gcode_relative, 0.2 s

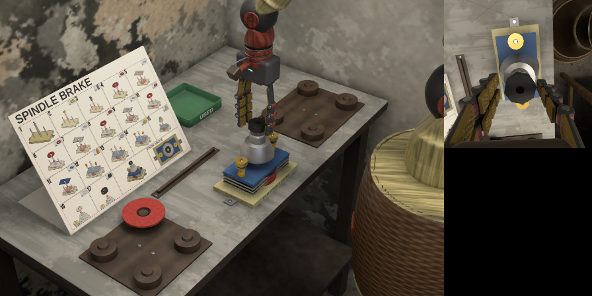R 452 -113 173, 0 0 -100, -88 47 1, 59. Base. Camera 223 1225 1072, 19 -79 -58, -97 -22 -1

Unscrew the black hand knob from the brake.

G91 G1 X0.0 Y0.0 Z0.0 A0.0 B0.1 C-25.5 S58.9
